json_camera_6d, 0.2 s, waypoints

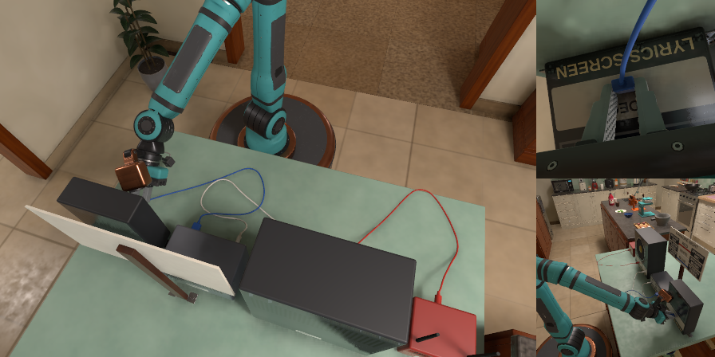R -356 78 927, -23 97 10, 95 25 -19, 20. Camera 881, -4 -51 -86
{"arm": {"position": [-0.356, 0.078, 0.927], "rotation": [0.210, -0.050, 0.976, 0.950, 0.248, -0.191], "gripper": 0.020}}

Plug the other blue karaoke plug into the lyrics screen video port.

{"arm": {"position": [-0.355, 0.077, 0.927], "rotation": [0.209, -0.051, 0.977, 0.950, 0.246, -0.191], "gripper": 0.034}}
